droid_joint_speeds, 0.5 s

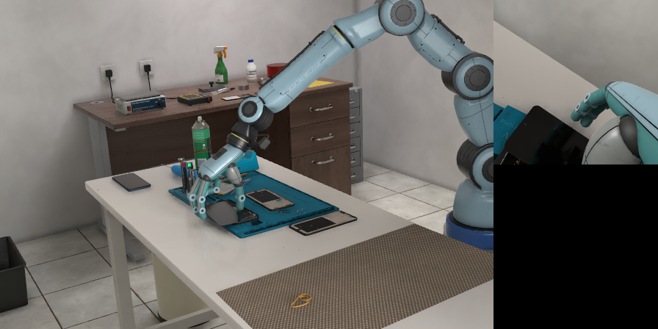R joints -16 13 24 90 39 21 -54, 915 261 35, 0 0 -100, 78 62 0, 86, tips 18 4 148, 28 107 149, 7 108 149, -12 48 79, -25 47 71. Camera 401 1737 615, 27 -92 -29, -96 -26 -7

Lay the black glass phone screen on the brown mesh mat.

[0.00, 0.00, 0.00, 0.00, 0.00, 0.00, 0.01, 0.38, 0.000, 0.018, 0.000, 0.000, -0.013, 0.000, 0.000, -0.017, 0.000, 0.000, 0.000, 0.000, 0.000, 0.000, 0.000]
